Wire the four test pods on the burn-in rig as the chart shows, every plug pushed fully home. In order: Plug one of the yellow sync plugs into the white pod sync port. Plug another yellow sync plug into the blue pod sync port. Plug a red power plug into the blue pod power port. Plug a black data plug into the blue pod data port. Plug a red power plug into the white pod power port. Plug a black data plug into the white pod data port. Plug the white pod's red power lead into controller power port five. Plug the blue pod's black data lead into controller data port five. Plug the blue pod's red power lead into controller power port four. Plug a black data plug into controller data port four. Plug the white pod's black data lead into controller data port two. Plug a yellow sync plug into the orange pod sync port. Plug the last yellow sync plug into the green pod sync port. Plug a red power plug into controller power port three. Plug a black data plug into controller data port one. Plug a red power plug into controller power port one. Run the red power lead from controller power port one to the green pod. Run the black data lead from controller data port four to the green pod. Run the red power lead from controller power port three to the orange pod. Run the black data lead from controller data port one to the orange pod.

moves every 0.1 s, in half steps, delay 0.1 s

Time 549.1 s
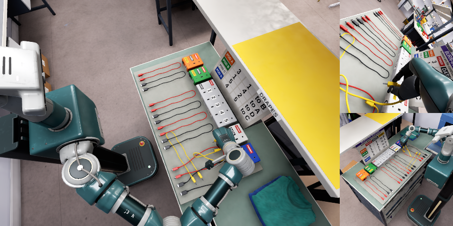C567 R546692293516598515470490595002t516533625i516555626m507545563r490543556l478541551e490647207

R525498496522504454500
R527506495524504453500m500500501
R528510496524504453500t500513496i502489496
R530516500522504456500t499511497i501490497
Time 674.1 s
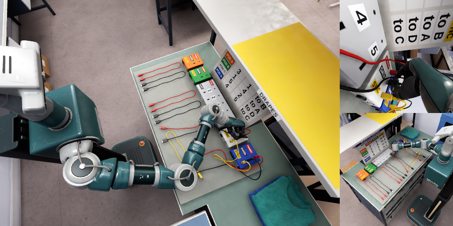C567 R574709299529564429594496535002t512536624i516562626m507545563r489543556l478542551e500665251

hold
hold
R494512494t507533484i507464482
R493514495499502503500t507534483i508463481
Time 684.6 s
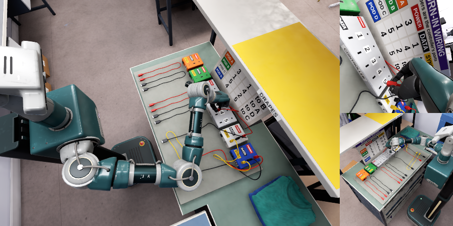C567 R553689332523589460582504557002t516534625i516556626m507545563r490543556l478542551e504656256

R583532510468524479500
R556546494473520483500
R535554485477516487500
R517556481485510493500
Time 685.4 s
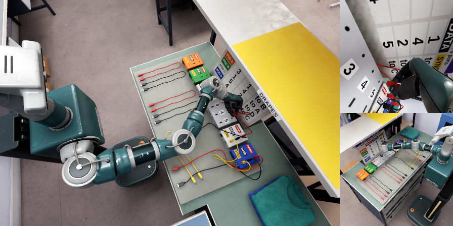C567 R574703329525567430594501535002t516534625i516556626m507545563r490543556l478542551e499657282

Ri501491497r500500501
R497500499m500500501
Rt500509498
hold
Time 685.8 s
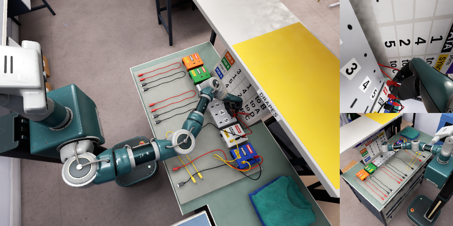C567 R574704329525567430594501535002t517533625i516557626m507545563r490543557l478542551e499657282

hold
R496498500
hold
hold
hold
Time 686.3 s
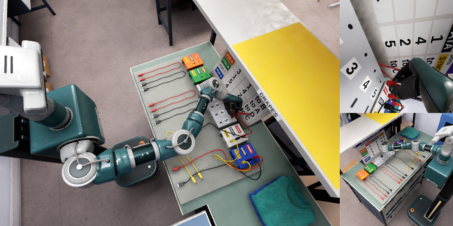C567 R574704329525567430594501535002t517533625i516557626m507545564r490543557l478542552e499657281

R497504499498500496500
R496510497497500495500e498500505
R496514497497500495500
R497512499
R496512500499500498500
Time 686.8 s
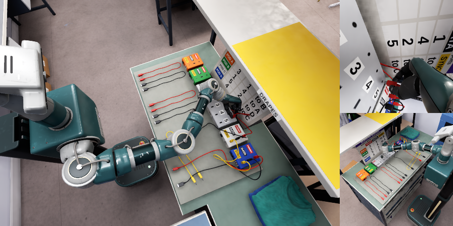C567 R574706328527565429594499535002t517533625i516557626m507545564r490543557l478542552e499657282

R496508502
hold
R497502499t501510497i501489496
Rt502512497i502488496
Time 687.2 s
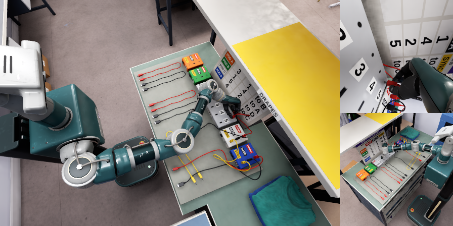C567 R574708329528564429594499535002t516533625i516557626m507545564r490543557l478542552e498658282

Rt502513496i502486495m500500499r500500499
Rt502515495i502485494
Rt503519493i504481492
R496504500t504529488i506472486
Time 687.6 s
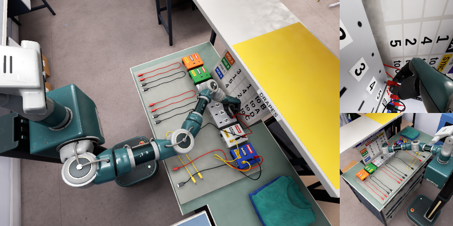C567 R574708328528565429594499535002t516534625i516556626m507545563r490543557l478542552e498658282

R495508498t504532486i505468483
R492512498i502468482
R494512497t507530487i505470484l500500499
R495514498t508530486i506471484
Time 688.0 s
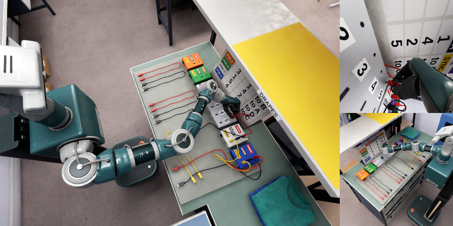C567 R573709329528565429594499535000t514536624i516554625m507545563r490543557l478542552e498659282

R495516498
R495514496
hold
hold
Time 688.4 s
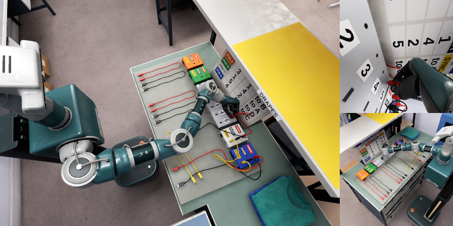C567 R573709329528564429594498535000t514536624i516555625m507545563r490543556l478542551e498659283

R496512493t509531485i507469482
R496514493t510532485i507468482
R495516491
R493518492
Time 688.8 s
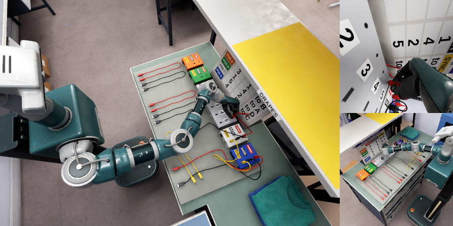C567 R573710329528564429593498535000t514536624i516556625m507545563r490543556l478542551e498659282

R495520491
R495522491
Rt505533484
hold
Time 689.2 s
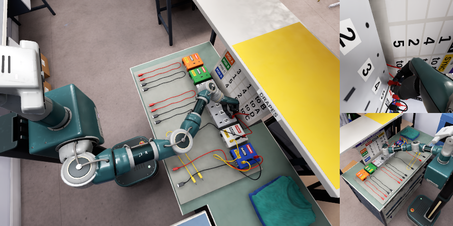C567 R573710329528564429593498535000t515536624i516556626m507545563r490543556l478542551e498660282

hold
hold
R495504496t504525489i505473487
R496496502t502509497i502490497
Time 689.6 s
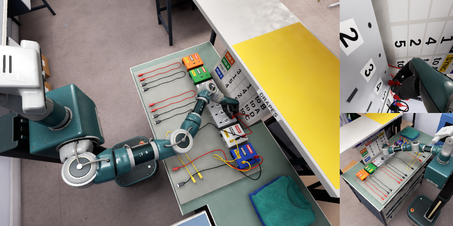C567 R573711329529564429593498536000t513536624i516557626m507545563r490543556l478542551e498660282

Rt500499500i500500499
Rt500499500i500501500
Rt499499500i499501500
Rt500498500i500501500
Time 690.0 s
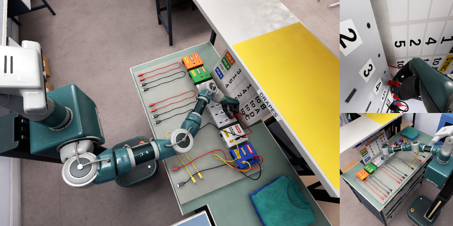C567 R573711329527565429594499535003t514534624i516559626m507545563r490543556l478542551e498660283

R498498501t500495499i499505499m500500502r500499501l500499501
Rt501496500m500499505r500499504
Rt501498500i499503499m500499504l501498505
Rm500498505r500499507l501499504
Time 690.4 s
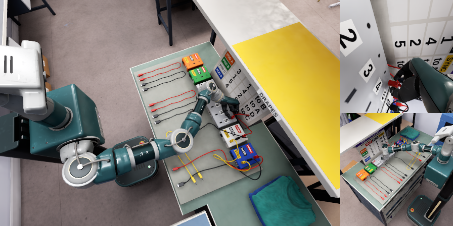C567 R573711329527565429594499535009t514530624i515564625m507544567r490542559l478541552e498660283

Ri500499500m500498504l501499506
Rm500499504r500499504
Rr500500502l500499502
Rl500500502
R496496502t501499500i500501500m499501502r500500501l500500501
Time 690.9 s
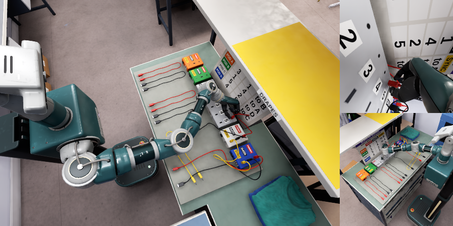C567 R573711329527565429594499535008t514530624i515564625m507542572r490540565l479539559e498660283

R494492506
R492486511t501497500i500502500
R484476513503498501500t500498500i500502500m500501501
R477466508506492503500t500497500i500502500
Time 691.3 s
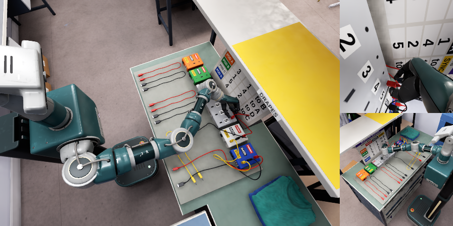C567 R572709330527565429594499535011t515528624i515566625m506543574r490540566l478539559e497659284

R466454487513484507500
R459448463519478510500t500499500
R450444438527472515500e524488352
R446446422528466519500
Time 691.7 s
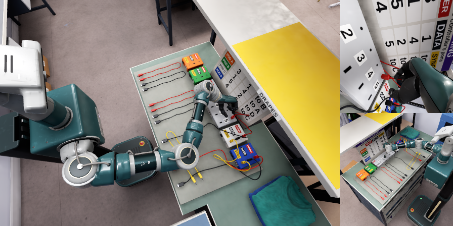C567 R566700327532574440588499547014t515526624i515567625m506543574r490540566l478539559e502658269

R442454415529464523500
R441468414528462526500
R441480414527462529500
R443490413526460531500
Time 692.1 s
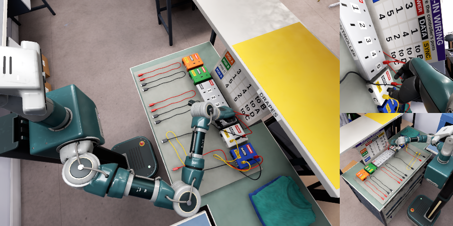C567 R555692311531589466573501568014t515526624i515567625m506543574r490540566l478539559e501656235

R443498413525460534500
R444500414525462534500
R444502414522462536500
R447506415519462535500
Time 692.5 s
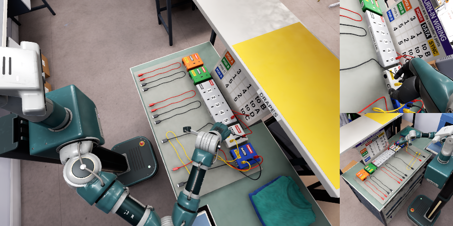C567 R543692293516598489552502586014t515526624i515567625m506543574r490540566l478539559e489652207

R450512416516462537500
R450516418512462539500
R450518418511460542500
R451520419510462540500
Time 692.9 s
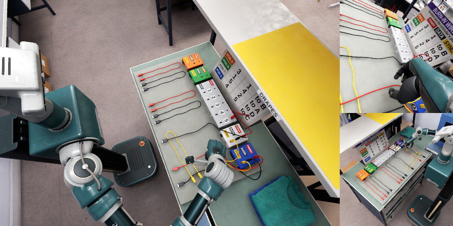C567 R531695276491600499526503597014t515526624i515567625m506543574r490540566l478539559e478647193

R452526424509464538500
R454532427505464538500
R455540431501466536500
R458548436498468533500e512516514
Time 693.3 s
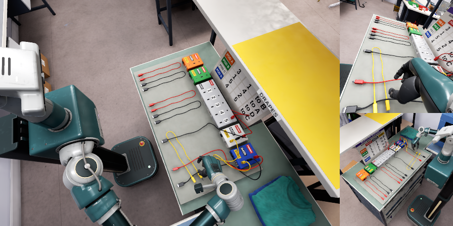C567 R521700261465594499500501600014t515526624i515567625m506543574r490540566l478539559e474647190

R461550441497470531500
R465544448496474527500
R472534461498480522500
R481522474497486515500
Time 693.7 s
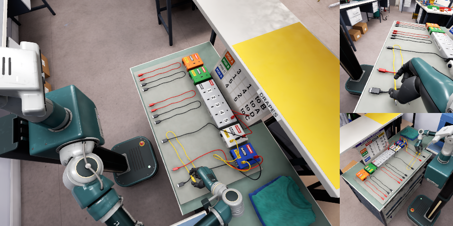C567 R513709248448585489480500598014t515526624i515567625m506543574r490540566l478539559e476651193

R489510488498492508500
R494504497
hold
hold
hold
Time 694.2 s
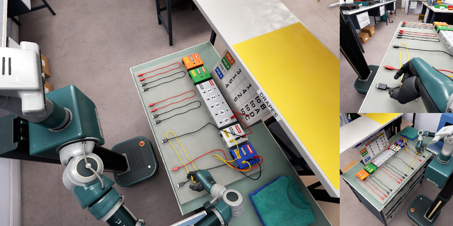C567 R511711246444582486475500597014t515526624i515567625m506543574r490540566l478539559e477653194

hold
hold
R499500503
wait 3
R490504499
R485510497
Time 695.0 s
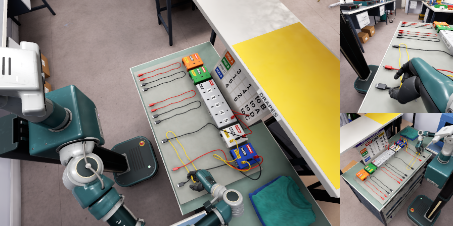C567 R511711246444582486475500597014t515526624i515567625m506543574r490540566l478539559e477653195

R474520494
R466528491
R466530491
R471528493
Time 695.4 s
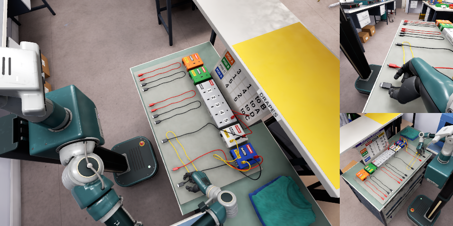C567 R506716244444582486475500597014t515526624i515567625m506543574r490540566l478539559e474653192

R480524497
R486520499
R491514500
R496508500
